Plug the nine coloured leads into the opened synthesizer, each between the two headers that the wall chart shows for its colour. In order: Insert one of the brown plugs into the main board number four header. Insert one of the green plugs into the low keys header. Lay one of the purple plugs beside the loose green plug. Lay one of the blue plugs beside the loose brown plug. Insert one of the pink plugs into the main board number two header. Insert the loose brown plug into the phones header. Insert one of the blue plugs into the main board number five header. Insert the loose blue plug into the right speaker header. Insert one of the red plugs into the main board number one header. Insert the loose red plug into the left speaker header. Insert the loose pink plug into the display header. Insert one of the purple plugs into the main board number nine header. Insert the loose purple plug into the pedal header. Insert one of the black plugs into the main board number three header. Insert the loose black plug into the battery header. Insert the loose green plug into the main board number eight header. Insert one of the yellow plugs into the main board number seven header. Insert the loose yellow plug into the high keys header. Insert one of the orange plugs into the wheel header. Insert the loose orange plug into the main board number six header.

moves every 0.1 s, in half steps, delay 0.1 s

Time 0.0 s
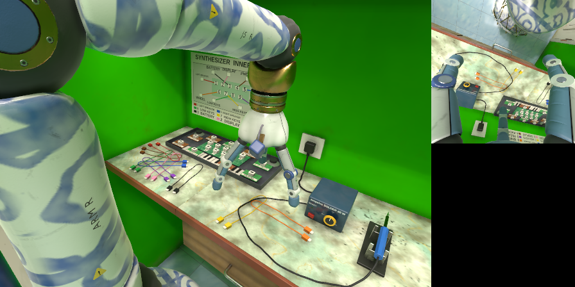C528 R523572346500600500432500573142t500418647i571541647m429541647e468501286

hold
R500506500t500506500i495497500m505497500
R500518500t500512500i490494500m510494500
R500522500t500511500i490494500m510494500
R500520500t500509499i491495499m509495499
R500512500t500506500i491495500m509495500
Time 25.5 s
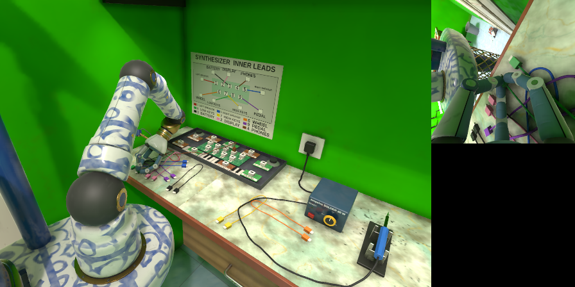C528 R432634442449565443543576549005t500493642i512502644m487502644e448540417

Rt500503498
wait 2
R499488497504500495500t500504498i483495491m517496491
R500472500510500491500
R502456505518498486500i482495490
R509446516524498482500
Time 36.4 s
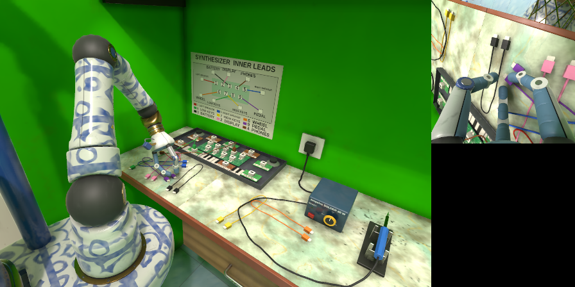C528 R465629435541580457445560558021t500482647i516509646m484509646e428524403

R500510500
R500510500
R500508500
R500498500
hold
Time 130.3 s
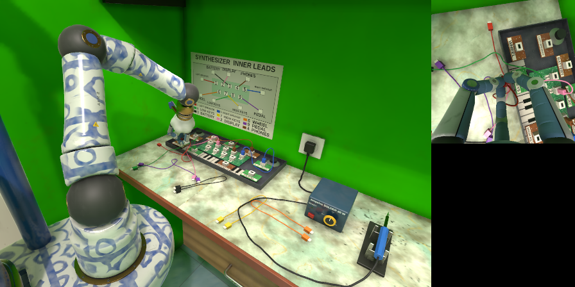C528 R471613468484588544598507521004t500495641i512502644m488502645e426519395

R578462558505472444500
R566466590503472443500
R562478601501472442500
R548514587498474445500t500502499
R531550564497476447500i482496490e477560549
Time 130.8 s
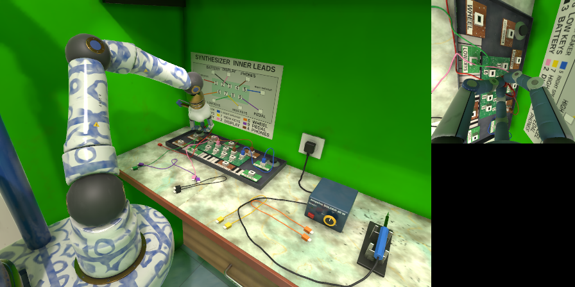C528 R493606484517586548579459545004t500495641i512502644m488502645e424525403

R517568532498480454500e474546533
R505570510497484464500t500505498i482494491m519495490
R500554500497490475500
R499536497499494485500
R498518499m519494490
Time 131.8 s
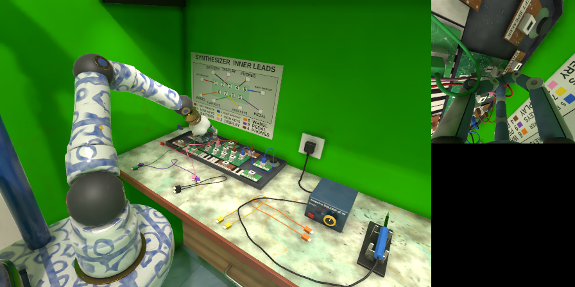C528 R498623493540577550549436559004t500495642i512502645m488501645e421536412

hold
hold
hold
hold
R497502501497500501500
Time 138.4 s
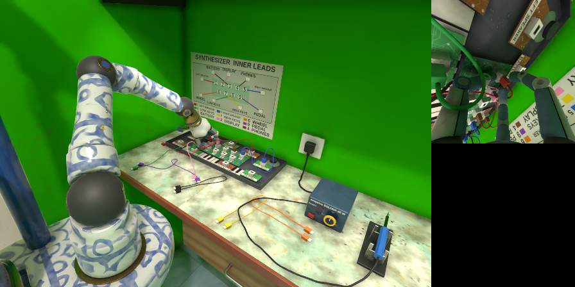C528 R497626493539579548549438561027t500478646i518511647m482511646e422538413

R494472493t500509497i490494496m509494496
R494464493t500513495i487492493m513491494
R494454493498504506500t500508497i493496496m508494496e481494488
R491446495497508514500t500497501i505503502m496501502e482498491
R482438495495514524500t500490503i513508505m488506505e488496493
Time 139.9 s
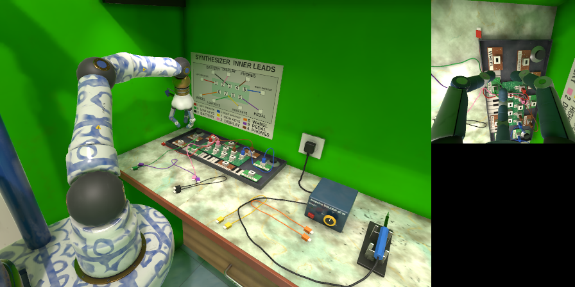C528 R468606492497598518594497533032t500476647i520512646m479512647e422539414

R439522509483528538500
R448528508482528536500
R457534505483526534500
R473538504485520528500
R489540502485516522500
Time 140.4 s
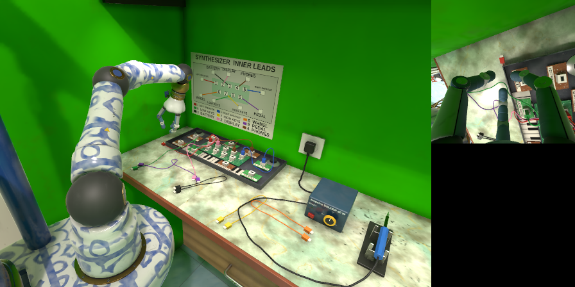C528 R452613493469595507595530505032t500476647i520512646m479512647e428546420

R497534501490512515500
R502524501495506509500
R500512500
R500504500499502502500
hold
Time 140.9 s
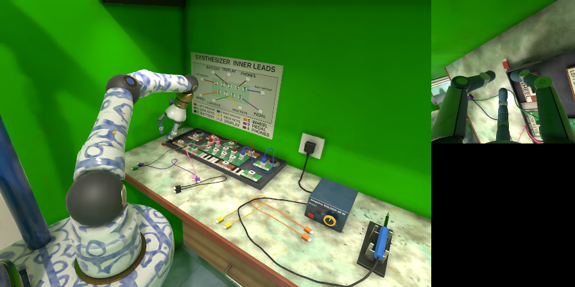C528 R450620494459591503591541494032t500476647i520512646m479512647e434552423

hold
hold
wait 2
R489512506500502500500
R476524512500504500500
R469534514500504500500e480520507
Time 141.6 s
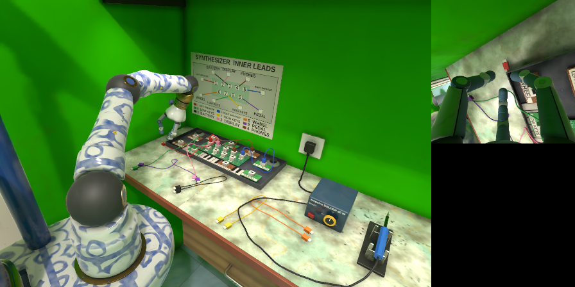C528 R449621494458591503591542493032t500476647i520512646m479512647e433552424

R472536513502504501500e480522507
R479534509
R490526503500502500500
R496520500
R500516500
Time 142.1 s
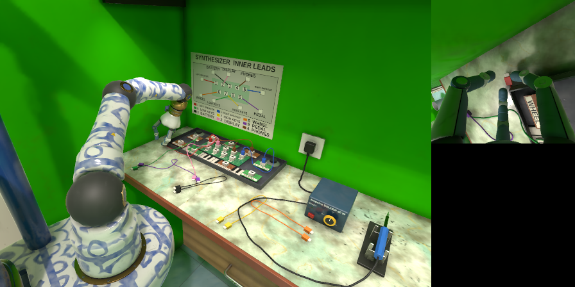C528 R443630497458591504590542490032t500476647i520512646m479512647e430557425

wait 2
Ri501501501
hold
Rt500503500i498500501m502500501
R500502500t500509500i493497500m507497500
Rt500502499i498499499m502500499
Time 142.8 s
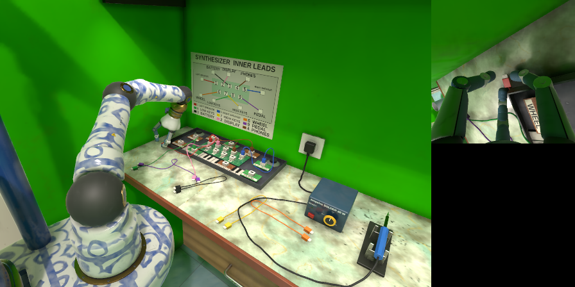C528 R443632497458591505590542490030t500477647i520511647m480511647e430557425

Rt500505498i493497497m507497497
Rt500507496i490495495m510495495
Rt500509497i488494495m512494495
hold
Rt500501500i493498497m508498497
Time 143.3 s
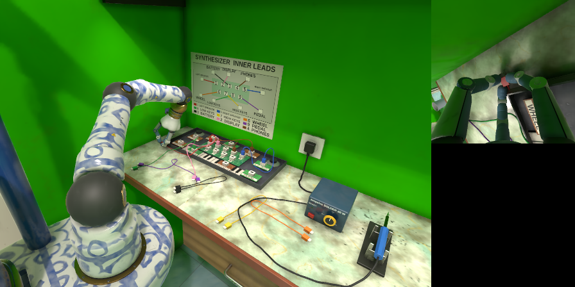C528 R443632497458591504590542490012t500488643i514505644m486506644e430558425

hold
Rm508498497
R502500501i492499497
R503502499
Rt500501500
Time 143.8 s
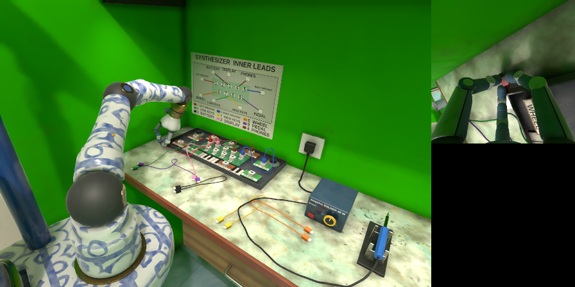C528 R443632497458591504590542490012t500488643i514505644m485506645e430558425

hold
Rm509498496
R502500501i491498496m509497496
R501500498
R495496490500496500500
R488490480500492500500
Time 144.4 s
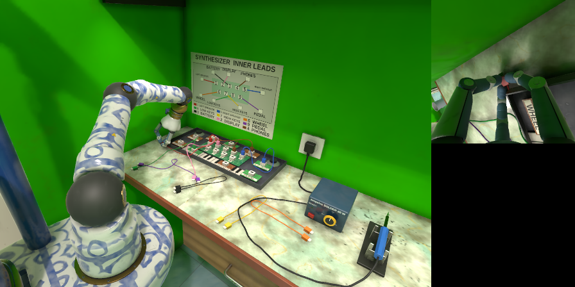C528 R443633497458591504590542490011t500489643i514504644m486505645e430558425

R479492466500488500500
R471498452500486500500
R468500449500484500500e459474480
R471500454500484500500
R477504465498488499500
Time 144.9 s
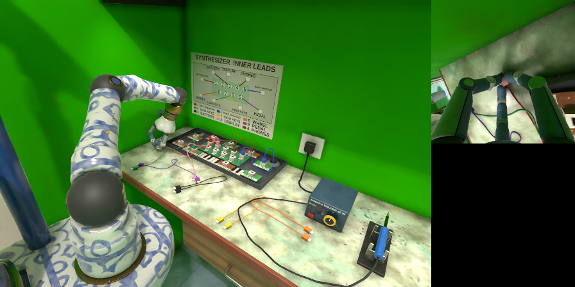C528 R438631487458591501591542500011t500489643i514504644m486505645e422551421

R485506477498492499500m509498496
R494506487t500497500i495501498m505500498
Rt500491502i502505501m498504500
Rt500488503i507508502m494506502
Rt500490503i507508502m493506502
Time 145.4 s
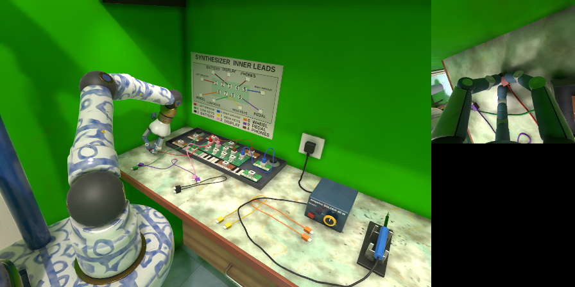C528 R434633482458591498591542506015t500486644i514505645m485507645e418549419

Ri507506502m493506502
Ri506506502m493506502
R500502500i506506502
Rm494505502
Rm495505502
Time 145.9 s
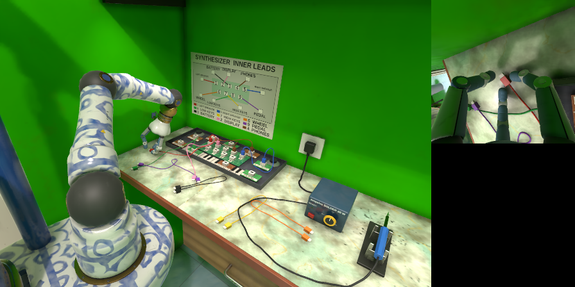C528 R434632482458591498591542506031t500476647i520511646m479511646e418548419

Ri505505502
Rm495505503
R502502501501504503500
R503498499504522512500i505506503
R503496497507540522500m496505502
R503498497509550527500i502504502e508472486
R503500497509554527500i501502501
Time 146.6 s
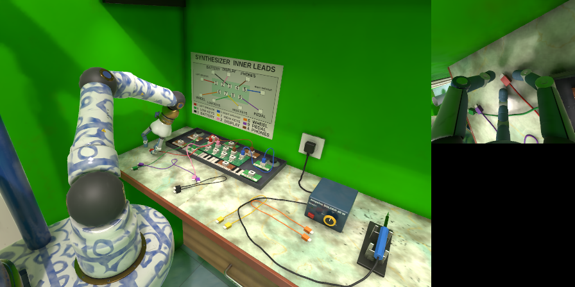C528 R434631482451587507587549494036t500476647i524514648m478513647e420545417

R501500496509554527500i499501500
R501502496509552527500t500503500i496497499m502499501
R501502496509552527500t500506500i493495499m505496500e503478486
R501504496508550524500i493495499m506496500
R501504496505530515500t500502499i495497498m505497498
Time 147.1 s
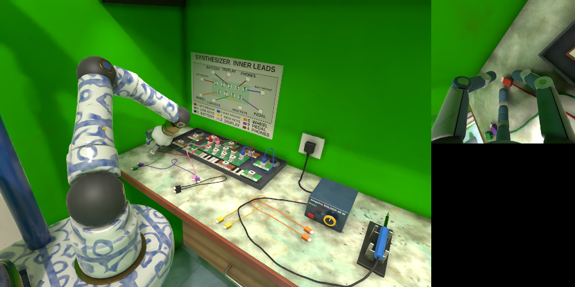C528 R434631482442571541560571462032t500478647i521513648m479513648e421538413

R501504498502510505500t500506498i492495496m509495496
R500506500t500501500i498499499m502499499
R500506500500500500500
Rt500498501i501501501
Ri501501501m499501501
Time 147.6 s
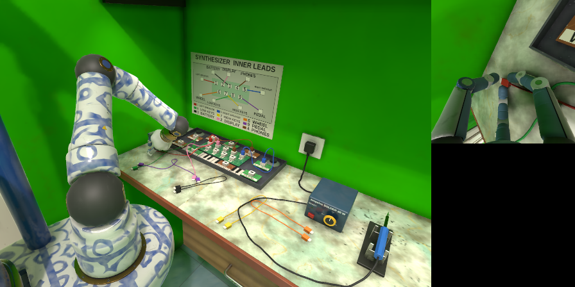C528 R434632482444566550549575456019t500483646i515509646m485509646e422537412

Rt500499500
Ri501501501
hold
R500496500m499501501
R500492500500498500500
R500488500500490500500
R502486501499480497500
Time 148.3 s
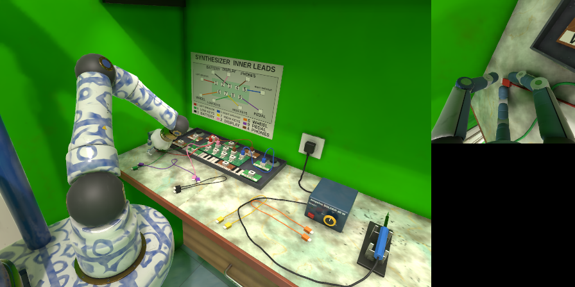C528 R434631482443566549550575457022t500482647i516510647m483510647e422536412

R501490503499474497500i499500500m501499499
R499496502499472497500e509520516
R499498502499474497500
R499500502497474497500
R502500501497474497500
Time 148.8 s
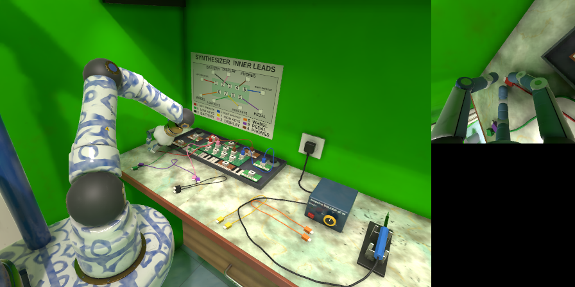C528 R434629482435568534561573469021t500482646i516510647m484509646e425540415

R502500501499474497500
R499504502499474497500
R501510503499476497500t500503500i497498500m502499500
R499516502500486500500t500505500i495497500m504498500
R500516500500496500500i495497500
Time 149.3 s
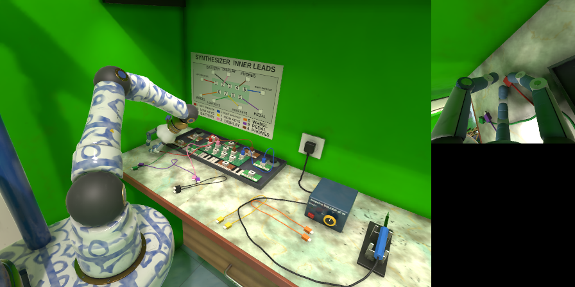C528 R434631482432571517569571483018t500483647i514509647m485508646e428545419

R500512500i499499499m501500500
R500508500t500502499i495498497m505498498
Rt500506496i489496493m511496494
Rt500511494i483493491m516494491
Rt500510494i483493490m516494490
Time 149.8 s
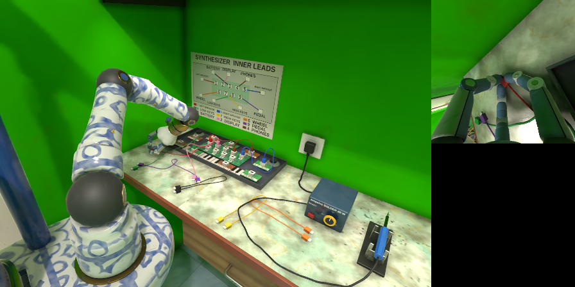C528 R434633482431571517569571483008t500490644i512503645m487503645e429547421

Rt500505497i483495491m516495491
hold
Rt500502499
hold
Ri483496491m517496492
R500498500t500503498i482496490m517496491
R500486500504498495500i482495490m518496491e487492495
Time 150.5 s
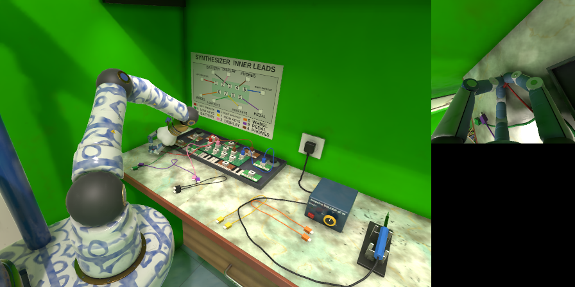C528 R434633482431571517569571483005t500494642i512502645m487502644e429547421

R500470500509494488500e478480485
R502454501512492481500e473466475
R507444505516488476500i481495490e470458467
R517444511519482467500t500503499m518496490e471464470
R530452518518480460500i481496490e473474475
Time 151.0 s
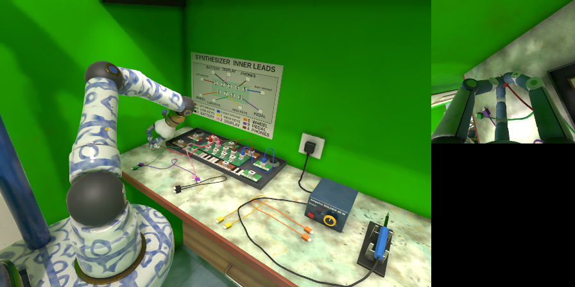C528 R435624482440577520578562494004t500495641i512502645m487502645e424540416

R537464525517480457500e476488484
R545472528517478457500i481496489m519497490e479496492
R549478530517478457500e482504497
R548482531517478457500
R550484532515478456500
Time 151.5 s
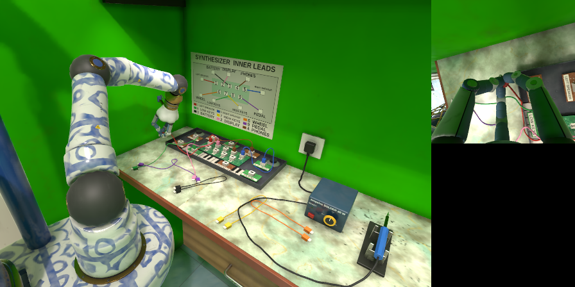C528 R447615489468592524594528519004t500495642i512502645m487502645e418537412

R550486530515478456500
R552488531515476456500
R552490531515478456500t500502499
R552494531515478455500e475518503
R550496530515478455500i480496489
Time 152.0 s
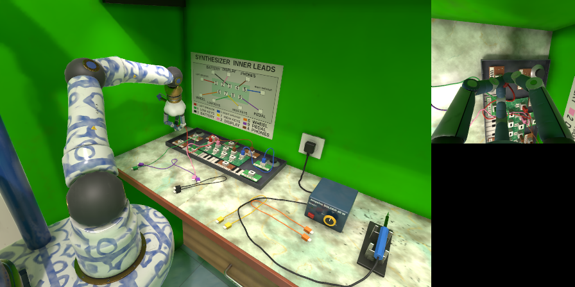C528 R461612498500594533590486540004t500495642i512502645m487502645e414539412

R549502530514478454500
R547508529513478456500
R541522527510480457500
R534534522510482459500t500505497i481494489m518494490
R522542515507484464500e475536510
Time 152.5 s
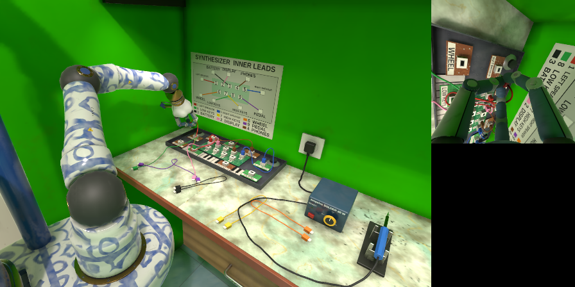C528 R475612506528584546567448553004t500495642i511502645m487502645e409545413

R513546510503488471500e476538508
R506540507502494479500i481494490
R502528505501496487500
R502514501500498494500
hold
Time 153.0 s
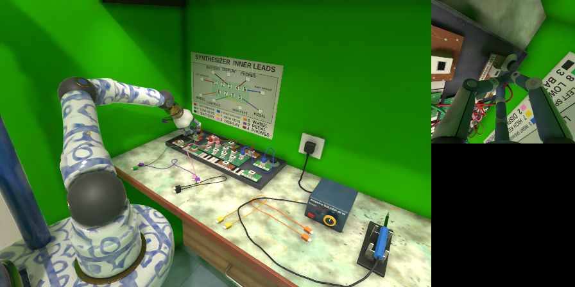C528 R479622510542574552547433558004t500495642i511501645m487502645e405552415

Rm519495490
hold
hold
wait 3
R498502499498500506500
R497504501495500509500
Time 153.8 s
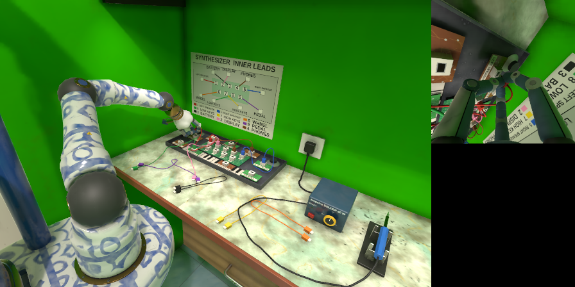C528 R479623509542574552546433558004t500495642i511501645m487502645e404553415

R501506503495500507500
R504506501
R504506500
R502508501i481494489
R500512500
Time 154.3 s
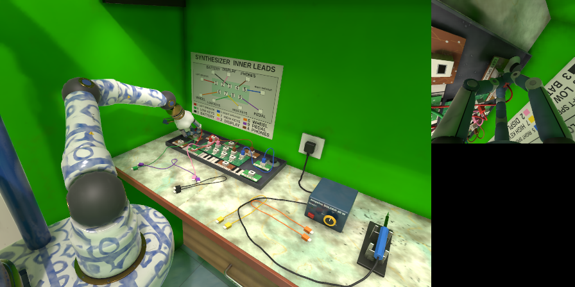C528 R479624510539577550549436559003t500496641i511501645m487502645e407553416

R500512500
hold
R501510503
hold
hold
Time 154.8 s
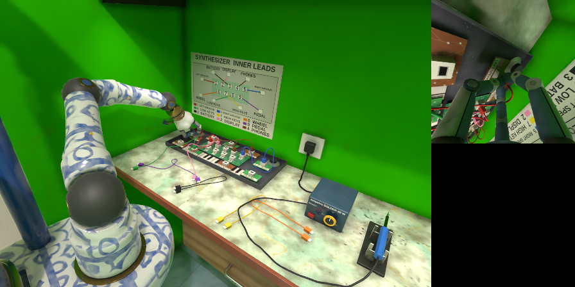C528 R479625510539577551549436559003t500496641i511502645m487502645e407553416

R502514501t500506497i479493487m521493488
R502518501t500507496i477492485m523492486
R503518503i477491485m523491486
R503516503
Ri477491485
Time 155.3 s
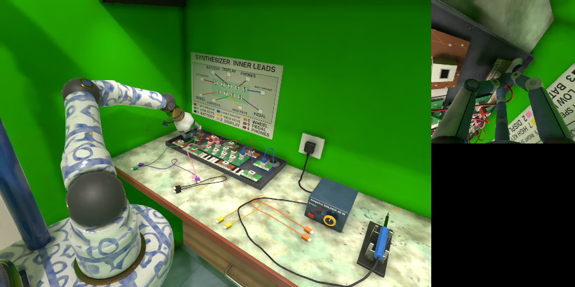C528 R479626509539577551549436559002t500497640i511502645m487503645e407554417

hold
Rm523491486
R501504503t500502499i483494490m518494490
R500500500500500500500t500493504i495501498m507500498
R500500500t500484505i506507501m496506501
Rt500483505i507508501m495507501
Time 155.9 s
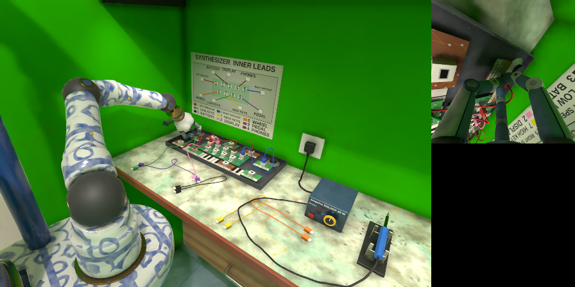C528 R479626509539577551549436559006t500494642i512502646m487503645e407553416

Rt500485504i507509501m495508501
Rt500488504i503505501m496507501
Rt500498501i501501500
R499498497i499499500m498503501
R493490491
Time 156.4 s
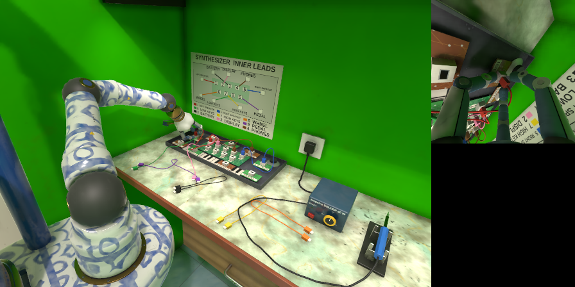C528 R479626509539577551549436559027t500480646i518511646m482512646e407553417

R485480483
R477470482m500500501
R471464487t500501500m501499500
R479454492494498500500m502498500
R493444495486496503500m501498499e500492496
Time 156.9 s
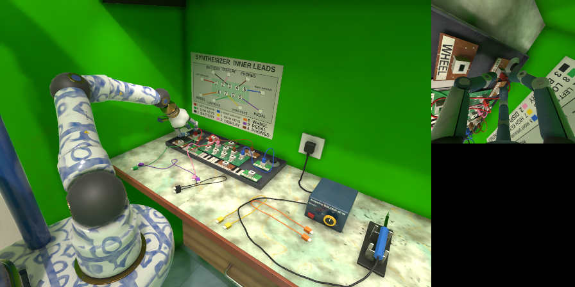C528 R473619506539577551549436559026t500479647i517510646m481512647e402549412

R504430491476494506500
R507422477467490509500
R515438450459486512500m500499500
R522466427456486515500
R522488414455484517500e545476505
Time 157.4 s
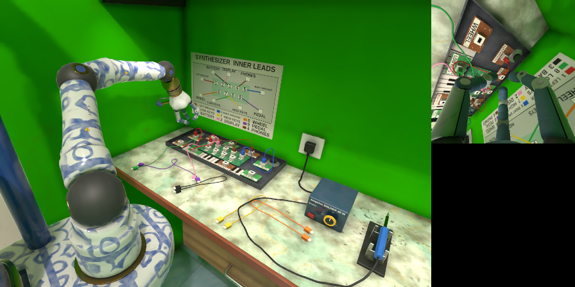C528 R475603497529591531547459578025t500480647i517510646m482510646e409542411

R523502406455484517500e541484505
R525510402454484519500e542490508
R526516401452484518500t500502500i499499500m502499500
R526520401452484518500t500504498i495497498m506497498
R523524402454484519500t500501500i499499500m502499500
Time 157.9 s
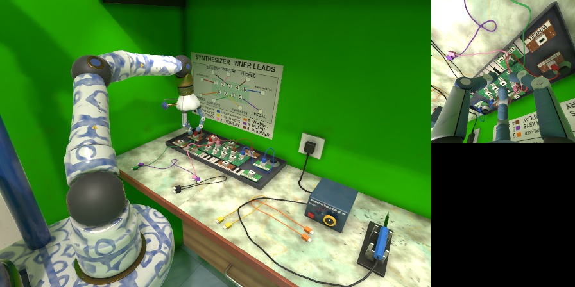C528 R481605471513599494537501593023t500481647i517510646m483509647e419537412

R522526404454484519500
R521530407453484521500e531524525
R520536422456484519500e529536530
R516542436459486518500e531542531
R511546459466488517500e533546532
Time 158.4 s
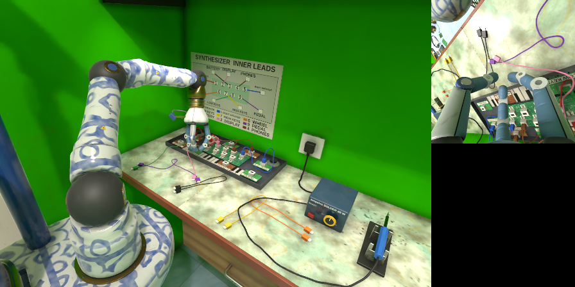C528 R486612446500590457520542588020t500481647i516509646m485509646e427541417

R507544481473492515500e531550531
R503536493482494512500
R501524498489496506500
R500512500495498502500
R500504500
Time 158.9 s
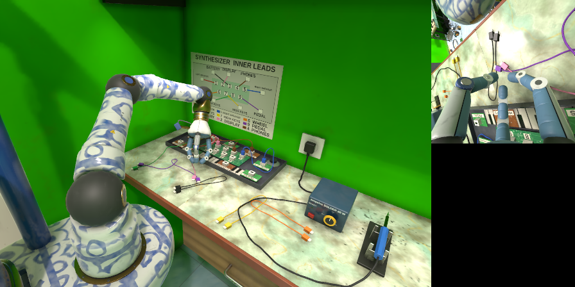C528 R487621442494580440509560580020t500481647i516509646m485509646e434551423

hold
hold
hold
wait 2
R497506492496500500500
R494514483489500502500
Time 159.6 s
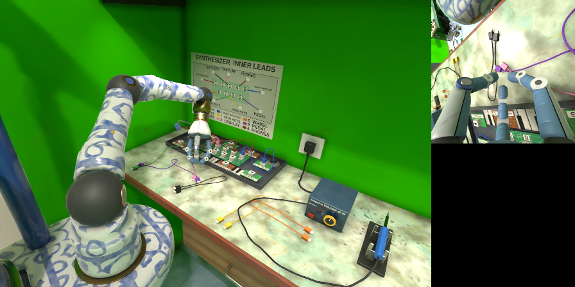C528 R487621442494580440509560580020t500481647i516509646m485509646e434552424

R491522473484502502500
R491526469481502504500
R491526473481500504500
R495526481482500502500
R497520486487500501500
